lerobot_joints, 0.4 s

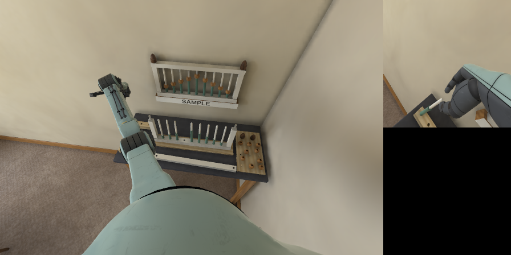R joints -21 52 52 -13 -66 20, 854 274 1036, 6 0 -100, 100 5 6, 14, tips 19 33 149, 21 80 150, 8 52 90, -13 48 80. Torso joints 715. Base. Head -9 53. Camera 104 -12 1687, 60 -10 -79, -16 -99 0
{"j1.pos": -21.2, "j2.pos": 52.4, "j3.pos": 51.6, "j4.pos": -12.9, "j5.pos": -65.6, "j6.pos": 19.5, "grip.pos": 12, "thumb_x.pos": 19.3, "thumb_y.pos": 32.8, "thumb_z.pos": 148.8, "index_x.pos": 20.5, "index_y.pos": 79.9, "index_z.pos": 150.1, "middle_x.pos": 8.1, "middle_y.pos": 52.0, "middle_z.pos": 89.5, "ring_x.pos": -13.3, "ring_y.pos": 48.3, "ring_z.pos": 79.7, "t1.pos": 714.9, "forward.pos": 0.0, "left.pos": 0.0, "turn_left.pos": 0.0, "pan.pos": -9.2, "tilt.pos": 52.6}

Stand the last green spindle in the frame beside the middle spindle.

{"j1.pos": -21.1, "j2.pos": 52.2, "j3.pos": 50.0, "j4.pos": -13.0, "j5.pos": -63.7, "j6.pos": 20.0, "grip.pos": 8, "thumb_x.pos": 19.3, "thumb_y.pos": 36.8, "thumb_z.pos": 148.8, "index_x.pos": 20.5, "index_y.pos": 76.4, "index_z.pos": 150.1, "middle_x.pos": 8.0, "middle_y.pos": 52.1, "middle_z.pos": 89.3, "ring_x.pos": -13.4, "ring_y.pos": 48.5, "ring_z.pos": 79.0, "t1.pos": 714.9, "forward.pos": -0.1, "left.pos": 0.0, "turn_left.pos": 0.0, "pan.pos": -9.1, "tilt.pos": 52.6}
